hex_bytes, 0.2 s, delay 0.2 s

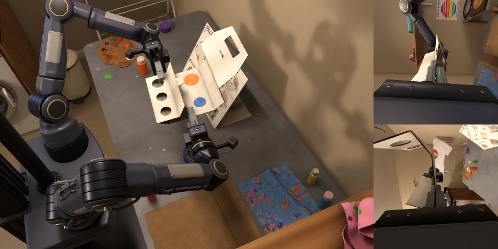R -47 789 640, -25 -2 97, 8 100 4, 1. L -140 771 776, 25 3 -97, 4 100 4, 2. Base. Camera 1250, -6 80 60, 100 8 0

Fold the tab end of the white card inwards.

7D47EA8257F87DE6A8FFF7AF7EF7D78027C097CFFE800800800
